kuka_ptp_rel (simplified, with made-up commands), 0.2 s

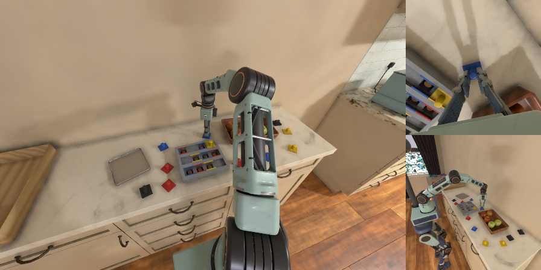R joints 26 54 27 70 -24 61 -56, 638 -118 36, 0 0 -100, 86 -51 0, 18. Torso joints 395. Base. Camera -1 110 637, 70 -22 -68, -30 -95 0

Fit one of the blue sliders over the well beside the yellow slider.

PTP_REL {A1 -0.02, A2 -1.90, A3 0.17, A4 0.38, A5 0.80, A6 1.36, A7 0.89}
GRIP(9.5)
